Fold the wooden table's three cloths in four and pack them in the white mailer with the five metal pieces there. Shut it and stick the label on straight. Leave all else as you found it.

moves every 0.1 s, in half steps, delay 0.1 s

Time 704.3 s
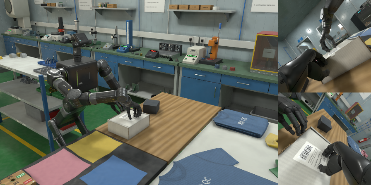C522 R493685607507600496561499579034t515522624i521571626m504571626r487572621l472574610e402647595 L470694639557570457443571542016t515469624i521438626m504438625r487437622l472435609e462701738

R496510499
R494510501
R491510503
R487510508
R486510510i501500500
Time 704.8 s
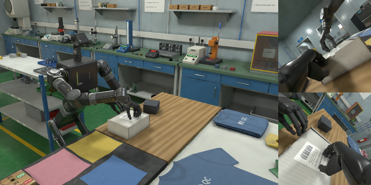C522 R492685607507600496561499579033t514523624i520572626m504571626r487572621l472574610e401647594 L470694639557570457444571542016t515469624i521438626m504438625r487437622l472435609e462701738

R485510511
R484510509
R484510509t503499501
R484512509 Lm499499501
R483512510t504499501
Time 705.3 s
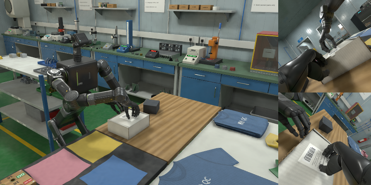C522 R489686610507600496561499579033t513523624i521571625m504571626r487572621l472574610e398649592 L470694639557570457444571542016t515469624i521438626m504438625r487437622l472435609e462701738

R483512510t505499500
R485510511t506498500
R487510508t507498500
R490510508
R492510504
